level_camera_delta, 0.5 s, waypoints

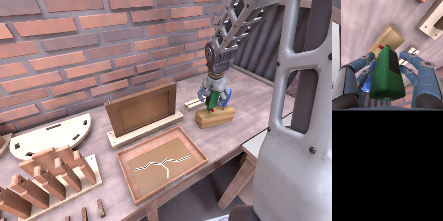R 212 419 560, 14 96 25, -87 0 49, 55, tips 18 -35 146, 18 36 147, -18 35 147, -18 -36 146. Base. Head -12 41. Camera 581, 0 66 75, 100 0 0

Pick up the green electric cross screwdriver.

R500501500499492501488t500506499i500492499m500491499r500508499 B500500500 E501500
